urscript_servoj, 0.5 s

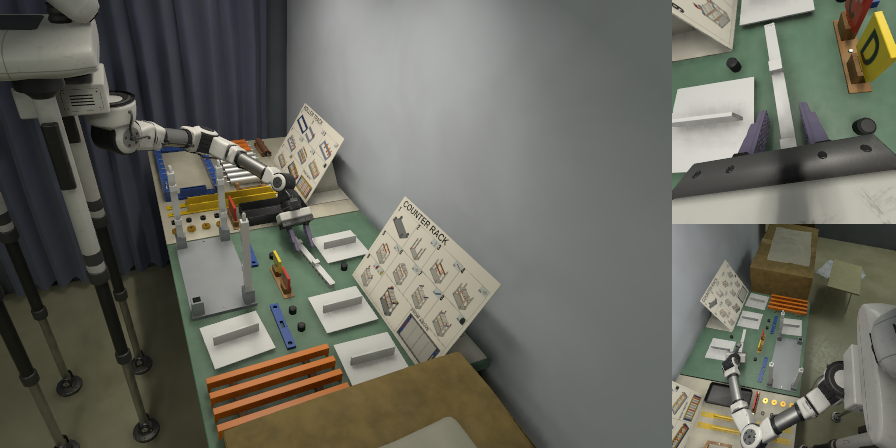R joints -44 69 101 100 88 43 35, 733 -244 35, 9 -71 -70, -99 -12 0, 42. Torso joints 679. Base. Camera 307 -1364 908, 36 76 -55, 92 -39 6
servoj([-0.7599, 1.2120, 1.7630, 1.7481, 1.5395, 0.7520, 0.6032])
rq_move(157)
set_torso([0.679])
set_base([0.000, 0.000, 0.0000])

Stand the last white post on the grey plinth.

servoj([-0.7563, 1.1864, 1.7836, 1.7205, 1.5473, 0.7355, 0.6308])
rq_move(250)
